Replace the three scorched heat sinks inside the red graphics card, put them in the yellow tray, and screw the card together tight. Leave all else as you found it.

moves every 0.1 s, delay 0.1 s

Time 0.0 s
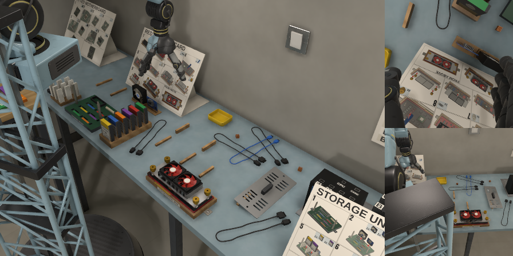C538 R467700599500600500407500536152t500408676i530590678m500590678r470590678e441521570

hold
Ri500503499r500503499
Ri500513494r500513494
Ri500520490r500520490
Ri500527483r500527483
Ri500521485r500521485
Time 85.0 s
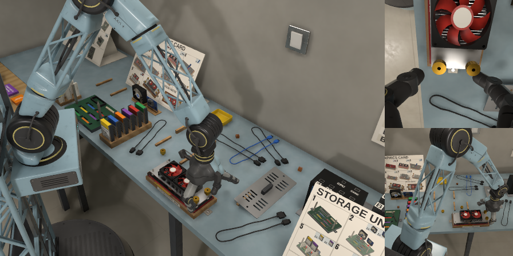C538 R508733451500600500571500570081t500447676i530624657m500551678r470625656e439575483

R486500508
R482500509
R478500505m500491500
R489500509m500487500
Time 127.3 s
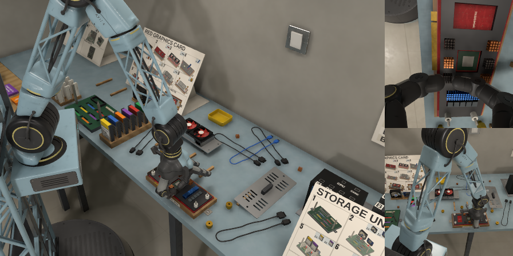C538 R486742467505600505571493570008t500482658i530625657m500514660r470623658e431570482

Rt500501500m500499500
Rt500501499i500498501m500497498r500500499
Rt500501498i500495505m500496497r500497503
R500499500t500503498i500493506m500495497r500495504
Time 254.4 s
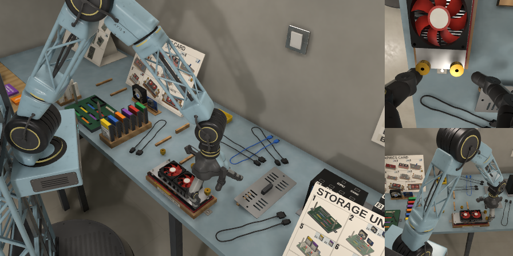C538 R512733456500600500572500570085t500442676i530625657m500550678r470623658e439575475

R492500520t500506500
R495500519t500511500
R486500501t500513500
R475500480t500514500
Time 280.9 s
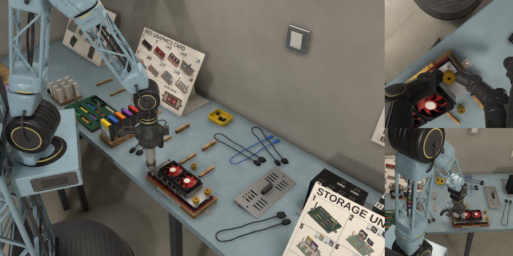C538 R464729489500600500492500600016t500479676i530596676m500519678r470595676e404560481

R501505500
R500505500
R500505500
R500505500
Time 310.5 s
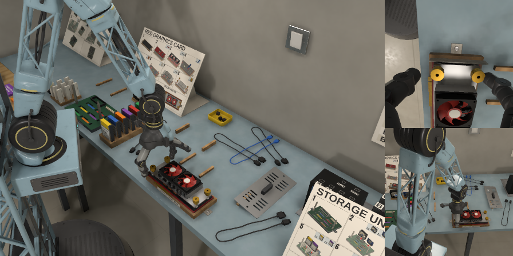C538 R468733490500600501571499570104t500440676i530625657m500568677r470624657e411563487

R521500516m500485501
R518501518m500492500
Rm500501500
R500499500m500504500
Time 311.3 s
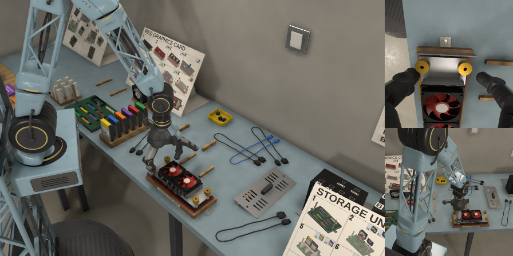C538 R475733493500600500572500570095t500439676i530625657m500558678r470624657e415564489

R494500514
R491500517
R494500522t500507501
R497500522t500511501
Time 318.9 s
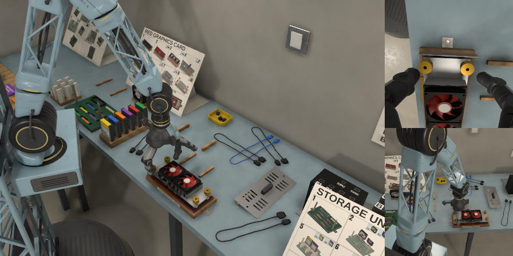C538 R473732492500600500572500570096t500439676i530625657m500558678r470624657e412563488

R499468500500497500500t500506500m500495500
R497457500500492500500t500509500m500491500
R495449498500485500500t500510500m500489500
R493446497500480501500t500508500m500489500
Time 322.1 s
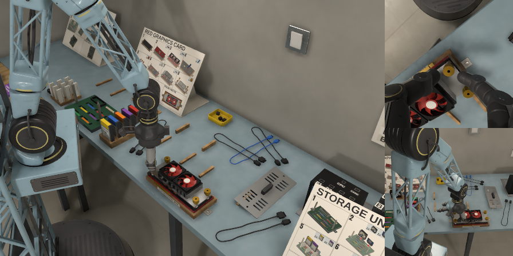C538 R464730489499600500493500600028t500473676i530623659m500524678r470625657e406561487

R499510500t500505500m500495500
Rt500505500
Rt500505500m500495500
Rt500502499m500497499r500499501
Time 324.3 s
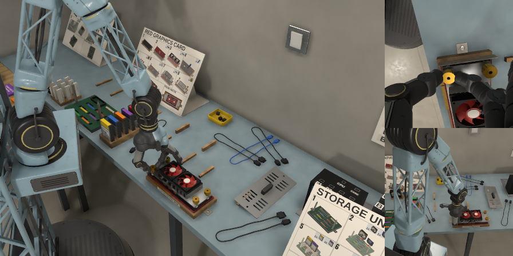C538 R464734489500600501584499554014t500480675i530606672m500517677r470595676e408563494

hold
R500498500t500517493i500502499m500474488
R500497500t500506498i500501500m500491497
Rt500499500m500500501
R500496500m500501500
R500491500t500500499
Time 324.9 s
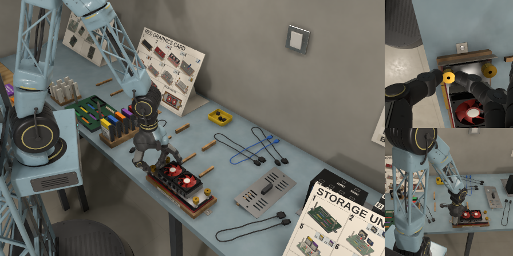C538 R464733489500600501584499554017t500478675i530606672m500519678r470595676e407562493

R501483501t500500499m500500499
R504473504500497500500t500497500m500502499
R509470509500491500500i500509494m500505500r500513493
R518488518499482501500t500496501i500511492r500520489
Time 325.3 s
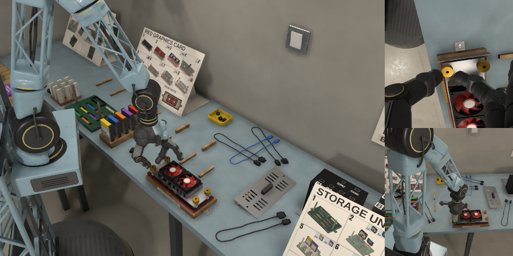C538 R465726489501600501583499555018t500478675i530605672m500519677r470595676e400560490

R527510526499475501500i500515488m500503501r500520488
R526522525500477501500i500511491r500516489
R517521517500484500500i500509492m500501500r500510492
R507518508501491499500i500508493m500501500r500506495
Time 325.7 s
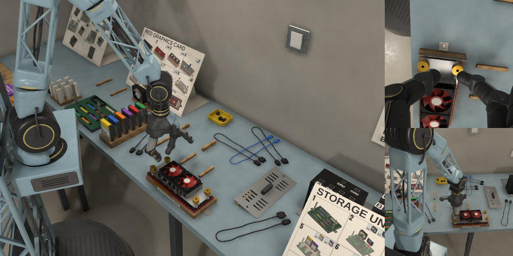C538 R475728499499600500561501579026t500474676i530616664m500524678r470620661e411564497

R503516503t500501500i500508493m500498500r500504497
R500510500t500504500m500496500
Rm500495500
R500500500t500504500m500495500
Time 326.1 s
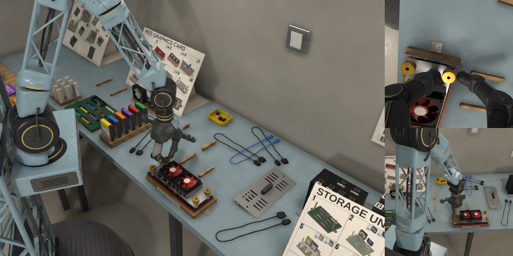C538 R476733501500600500557500582024t500475676i530620661m500522678r470624657e415565498

Rt500501500m500496500
Rt500508497i500502498m500488495r500499500
Rt500517493i500498501m500475488r500497503
Rt500524489i500495504m500465481r500494505
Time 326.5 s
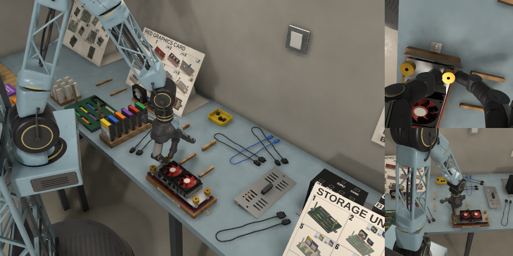C538 R476734501500600501557499582016t500478675i530619662m500518677r470620662e415565498

R500499500500503500500i500494505m500467483r500493505
R500499500500520500500t500523490i500495504m500466483r500492506
R501499499500539500500i500496503r500492506
R500499499500548500500r500492505e497502517
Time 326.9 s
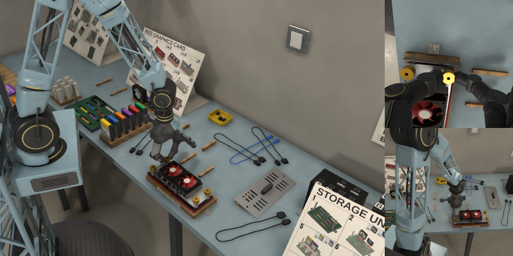C538 R476734501500600501578499562014t500480675i530611668m500517677r470611668e415566500

R500499500500549500500i500497502r500496503
R500499500500549500500
R500499499500548501500r500498501
R500499500500534501500r500500499
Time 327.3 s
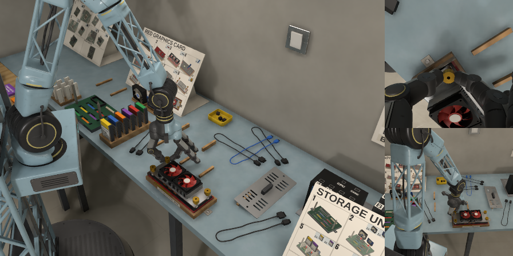C538 R476734500500600501600500495014t500480675i530608670m500517677r470607671e414567507

R500499500500515500500
Ri500499501r500497502
Rr500492504
Rt500520491i500499500m500470485r500493504
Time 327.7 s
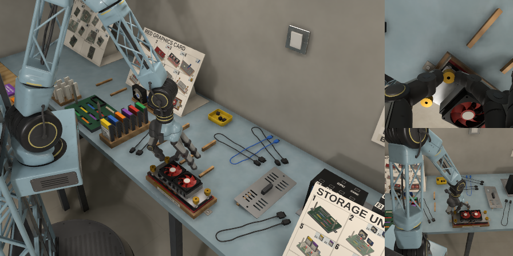C538 R476734500501600501598500481014t500480675i530608670m500517677r470605672e413567509

Rt500509497i500501500m500486495r500500499
Rt500499500m500499500r500507496
R500498500m500501500
Rr500504498
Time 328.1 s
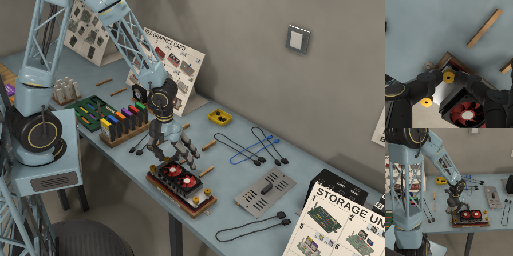C538 R476733500500600501598500482018t500478675i530607671m500519678r470605671e413567508

R499494500t500500499m500500499
R500486499t500499499m500501499
R500473498500499500500t500497500m500502500
R500462495500497500500i500506496m500504500r500506496e468486472
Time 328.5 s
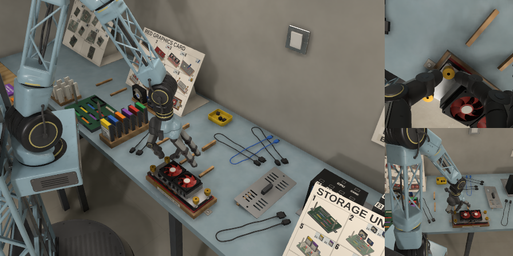C538 R476727500501600501598500482020t500477675i530608670m500520677r470607670e407564505

R501456485500489500500t500497501i500511492m500504501r500511492
R502457472500480500500i500512491r500513490
R502460463499474501500t500498501i500510492r500511492
R503462459499471501500i500506494r500507494
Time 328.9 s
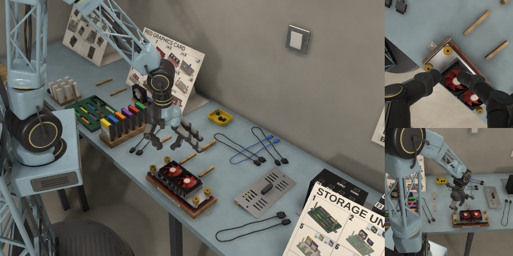C538 R477709490501600501600499507026t500474676i530620661m500524678r470620661e393559489

R503464457499470501500i500504496m500501500r500504497
R503465457499469501500i500503497r500501499
R506470459499469500500i500503497r500504496
R510476462499469500500r500502498
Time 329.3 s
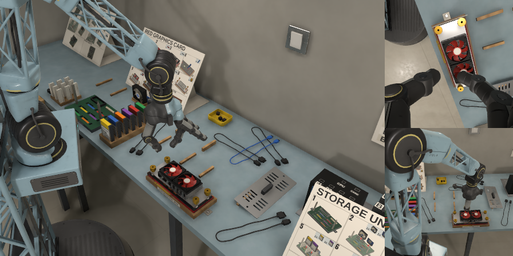C538 R478694472501600501586499550027t500474676i530620661m500524678r470623659e384557479

R513485466499469501500r500503497
R519499473499471501500i500503497
R524513480499473500500i500503497
R527523486499475500500i500503497
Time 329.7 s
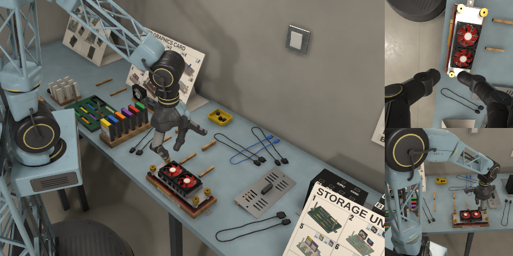C538 R486693460500600501557499582027t500474676i530618663m500524678r470622659e393558483

R528531492499478500500i500503497
R530539498499481499500
R532545502499483499500
R532545504500484499500
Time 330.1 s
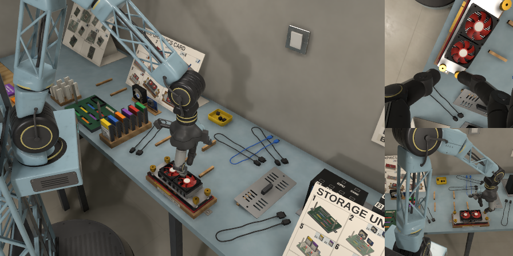C538 R497706458499600500533500594027t500474676i530616665m500524678r470622659e410563490

R531544504500485499500i500506495
R528542504500486499500e545523506
R521536504500489499500e536520504
R515528503500492498500i500505496e525515500
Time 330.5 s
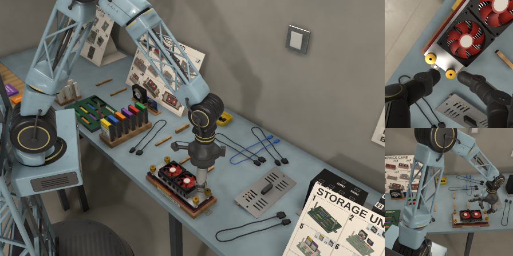C538 R510727460498600500510500599027t500474676i530618663m500524678r470622659e437575495

R507521502i500505496
R502516501t500502500i500506495m500498500r500503498
R500508501t500505500m500495500
R500502500t500505500
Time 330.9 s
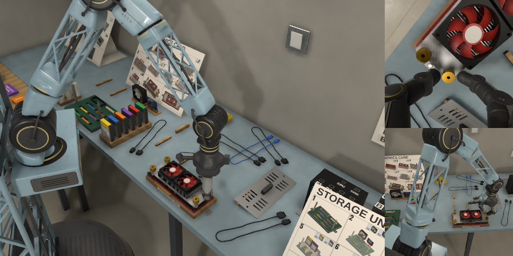C538 R512734460499600500507500600026t500475676i530623659m500524678r470623658e441578494

Rt500505500m500495500
Rt500501500m500499500
Rt500507497i500499500m500489496r500498502
Rt500516493i500496503m500476489r500493506
Rt500523489i500493505m500467482r500493506
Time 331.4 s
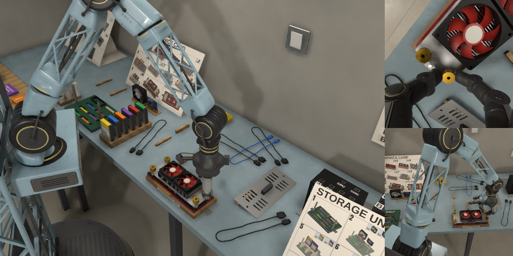C538 R512734460500600500507500600016t500479676i530621660m500518677r470624658e442578494

R500500500500504500500i500494505m500468483r500492506
R500499500500523500500t500523489i500496503m500467483r500492506
R500499500500542500500t500523490i500498502r500492506
R500499500500551500500i500497502r500492505e505507525
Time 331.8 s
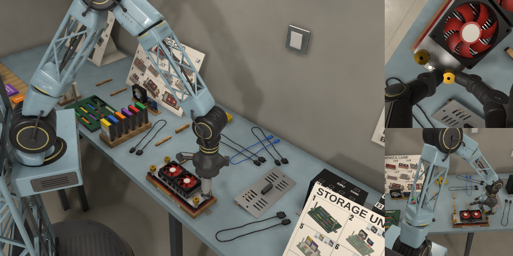C538 R512734460500600500529500596014t500480675i530611668m500517677r470613666e442579497

R500499500500552500500r500492505
R500499500500551500500r500492505
R500499499500546500500r500492505e504510523
R500499499500529500500r500493504
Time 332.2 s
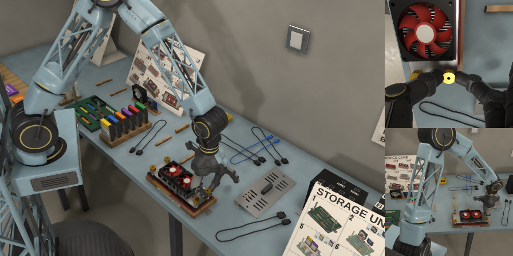C538 R512734460500600501582500558014t500480675i530607671m500517677r470605671e444582505

R500499500500511500500
hold
hold
Rt500512496i500501499m500482493
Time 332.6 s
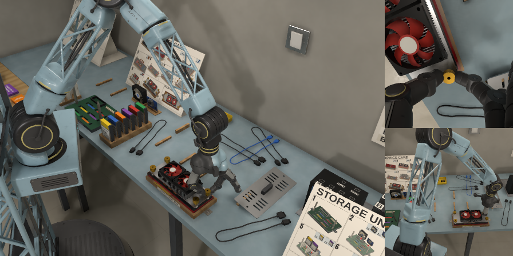C538 R512734460500600501594499535014t500480675i530606672m500517677r470598675e445583509

R500498499t500501500i500501500m500499500r500501500
Rt500499500i500501500m500501500
R500498500
R500493500t500500499m500500499r500499500
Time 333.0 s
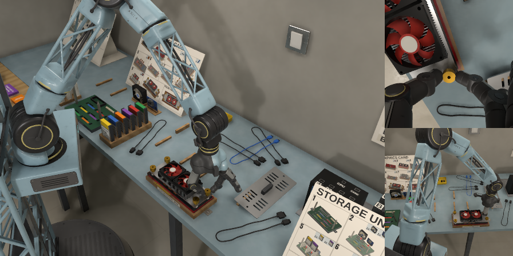C538 R512733460500600501594499535019t500478676i530606671m500520678r470600675e444583509

R499487499500499500500t500499499
R495483496500492499500t500497499m500502499
R491483491501483499500t500496500i500508495m500503500r500510494
R486489486501473498500t500497501i500507495m500504501r500516490
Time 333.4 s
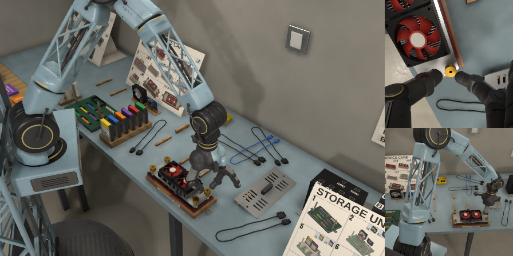C538 R511728459501600501590499543021t500476675i530605672m500521677r470599675e441580508

R483497483502466497500t500498501i500513490r500516490e486485470
R483501484502467498500i500510493r500515489
R486503486502473498500i500509493r500511491
R491509491501482499500i500505496r500508494
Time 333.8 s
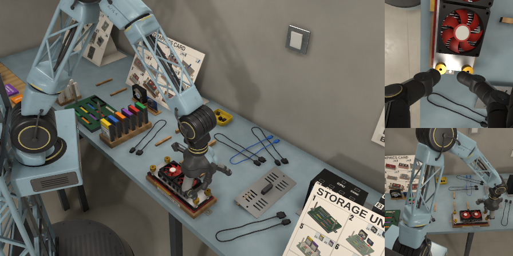C538 R504727452504600505559494581027t500474676i530616664m500524678r470620661e434573493

R494516495501490500500i500507493
R498517499i500507494r500502498
R499514499t500501500m500499500
R500507500t500505500m500496500
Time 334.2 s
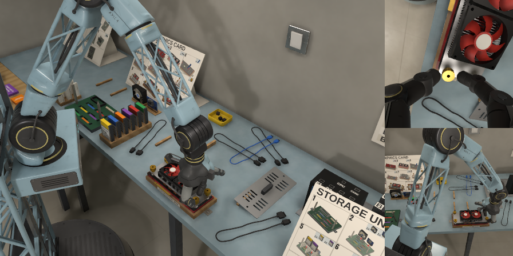C538 R502732451503600507551493586027t500474676i530624658m500524678r470624658e437575490

hold
Rt500505500m500496500
Rt500499500m500496500
Rt500504498m500494498r500499501
Rt500514495i500496503m500480492r500496504
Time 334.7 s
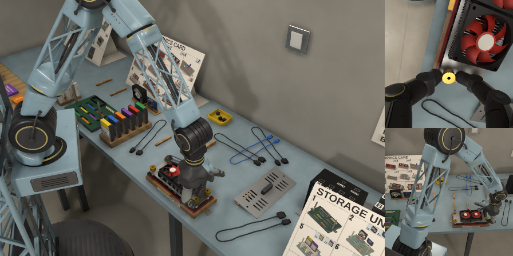C538 R502734451503600507551493586020t500477676i530625657m500520678r470624657e439576490

Rt500523490i500492506m500469484r500493506
R500499500500503500500t500524489i500493506m500466482r500492506
R500499500500519500500t500524489i500492506m500466482r500492506
R500499500500536500500t500523490i500492506r500492506e501503518
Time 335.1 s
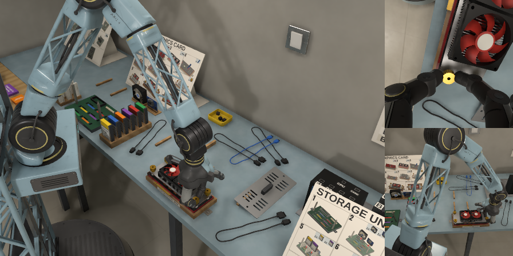C538 R502734451503600506555493583015t500480675i530618663m500518677r470616663e439576490

R500499500500545500500i500492506r500492505
R500499500500547500500i500492505r500492505
R500499500500547500500i500492505r500492505e503507528
R500499500500544500500i500494504r500492505
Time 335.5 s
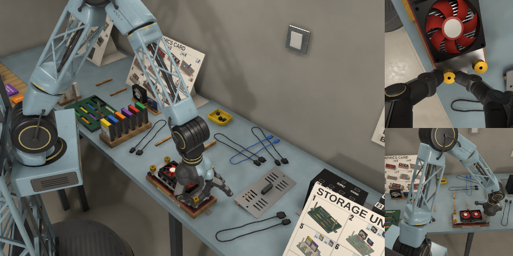C538 R503734451506600503595493531014t500481675i530607670m500518677r470607670e440577498

R500499500499528500500i500493504r500492505
Ri500496502r500493504
hold
Ri500498500r500498501
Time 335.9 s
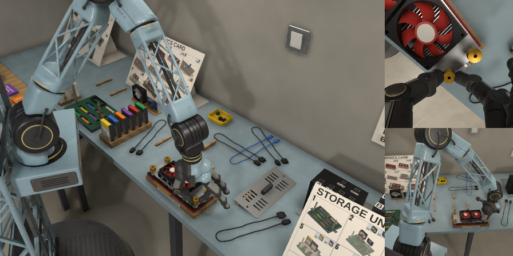C538 R503734451507600500600493499014t500481675i530600674m500518677r470597676e441580506

Rt500517493i500498501m500474488
Rt500506498i500500501m500491497r500501500
R500498500t500499500i500502500m500500501
Rm500501500
R500499500500497500500t500500499
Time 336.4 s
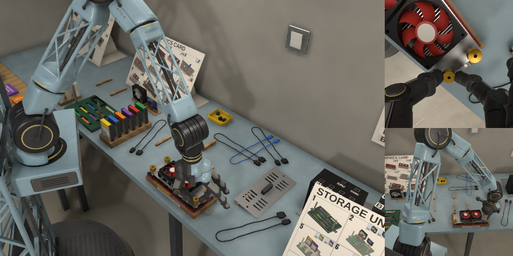C538 R503733451507600500600493499017t500479675i530601675m500519678r470598676e440580506

R500498500500481500500t500500499m500500499
R500496500500464500500t500498499m500502499e495491478
R500497499500455500500t500497500m500503500e495492475
R500499500500453500500m500502499
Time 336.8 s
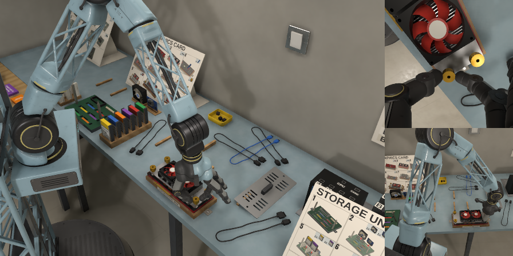C538 R503732451507600502594493534021t500477675i530601675m500521677r470598676e439577499

R500502500500453500500i500506496m500501500r500507495
R500503500501456500500t500499501i500524482m500500501r500527481e502498479
R500503500501472500500t500503501m500498501
Rm500497501
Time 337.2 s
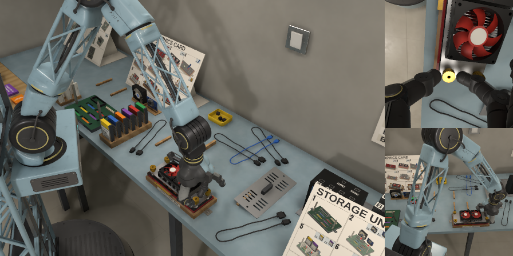C538 R502733451504600506554493584024t500475675i530615665m500523678r470615665e439576490

R500500500t500504500m500496500
Rt500501500m500499500
Rt500508497i500498502m500487495r500498501
Rt500517493i500494505m500474488r500495504
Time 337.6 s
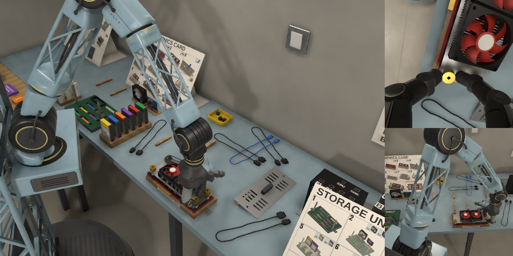C538 R503733451504600507551492586019t500478676i530624657m500520678r470625657e439576490

Rt500524489i500493506m500465482r500493506
R500500500500503500500i500492506m500467483r500492506
R500500500500519500500t500523490i500492506m500466483r500492506
R500499500500537500500i500492506r500492506
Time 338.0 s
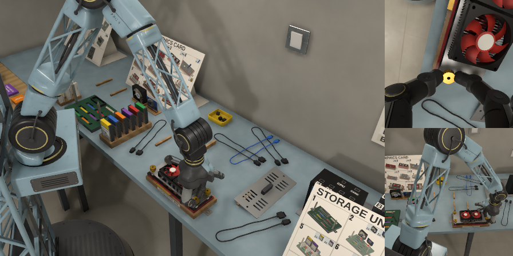C538 R503734451504600507553492585015t500480675i530617663m500518677r470617663e439576490

R499499500500545500500i500492505r500492505e501504524
R499499500500547500500i500492505m500467483r500492505
R500500500500547500500i500492505r500492505
R500500500500544500500i500492505r500492505
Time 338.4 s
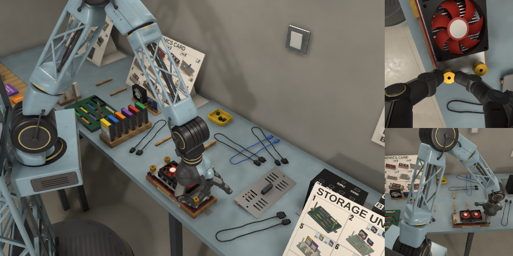C538 R503734451507600503595492531014t500481675i530606670m500517677r470606671e440578501

R500499500500528500500i500492504r500493504
hold
Ri500496502
Ri500497501r500498500
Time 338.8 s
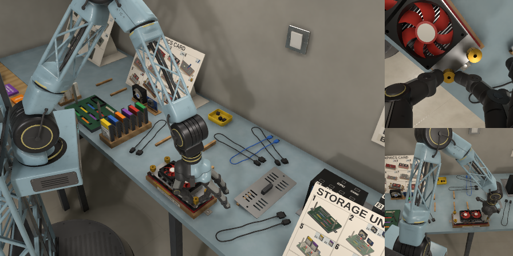C538 R503734451508600501600492499014t500480675i530597675m500517677r470599675e440579505

Rt500517493i500498501m500474488r500499500
Rt500506498i500501500m500491497r500501500
R500499500t500499500i500502499m500500501
R500499500m500501500
R500498500
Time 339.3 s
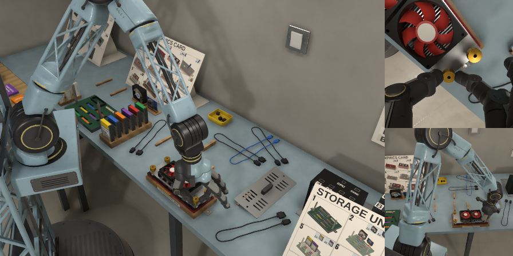C538 R503733451508600500600492499016t500479675i530597676m500519678r470599675e440579505

R500492500t500500499m500500499e496499506
R498484500e489494506
R489476501500496501500t500496499m500503499
R478471502500490501500t500491500i500513493m500509500r500512492
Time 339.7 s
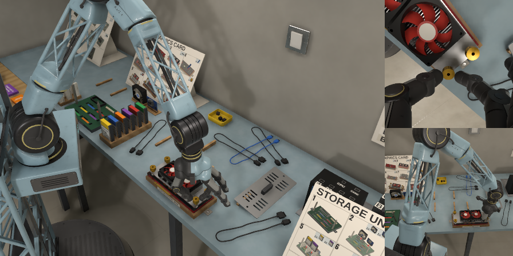C538 R502729451508600500600492500018t500478675i530597675m500519677r470599675e435576506

R467469505500484502500t500488501i500517490m500512501r500519488
R462469509499481502500t500487501i500516490m500513501r500519487
R467471517499479502500t500487501i500514490m500512500r500513490
R474471524499478503500t500487501i500511492m500512500
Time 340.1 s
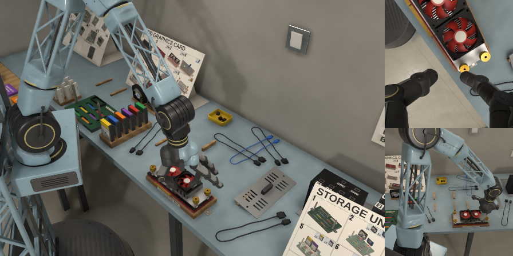C538 R488716454506600501597494523044t500466675i530614665m500533678r470618663e412564499

R483473529499479503500t500487500i500508494m500512500r500508493
R489474533499481503500t500487500m500512500e457487471
R492474534499482503500t500487500i500501498m500512500r500505496e462490467
R492473532499482502500t500488500m500511500r500502498e467493470
